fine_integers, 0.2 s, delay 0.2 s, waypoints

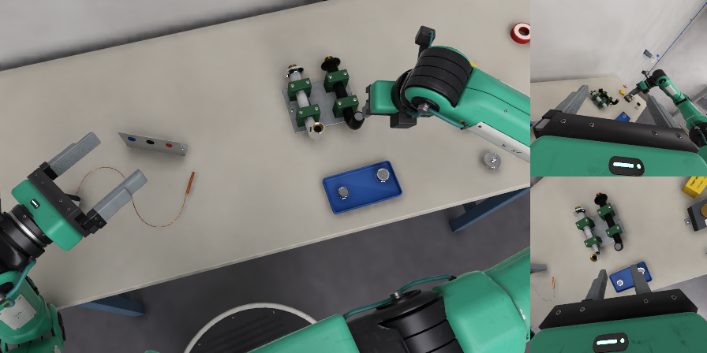R 438 -422 214, 30 1 -96, -36 -92 -12, 44. L 446 31 388, 42 -91 -9, -83 -42 36, 110. Camera 153 -76 963, 31 -13 -94, -38 -92 0
43807,-42175,21428,-29820,5897,-4481,4397,44637,3081,38811,16793,-6818,12112,11000

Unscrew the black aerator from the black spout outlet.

43933,-41933,16520,-30511,6658,-761,4397,44588,3097,38805,16772,-6824,12121,11000
